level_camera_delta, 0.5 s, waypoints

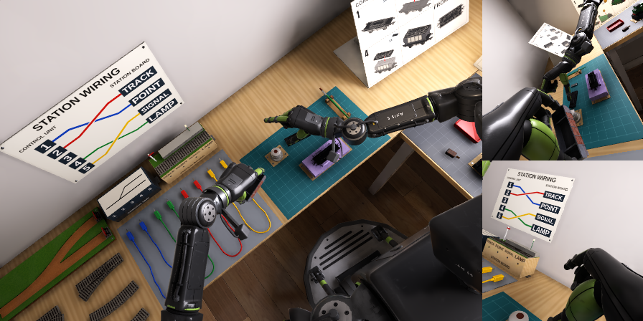R -37 966 430, -71 70 5, -61 -65 46, 61, tips 15 -5 125, 15 99 125, 6 43 73, -10 40 66, -21 39 59. L -111 884 241, 13 98 15, -59 20 -78, 58, tips 15 4 124, 15 -93 127, 7 -45 63, -10 -43 56, -22 -42 51. Base. Camera 1825, -15 93 33, 99 16 0

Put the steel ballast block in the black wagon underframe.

R534517517510472479493t500506499i500493500m500500501r500500500l500500500 L500500500500500500485t500490501i500509502m500500500r500500501l500500500 B500500500
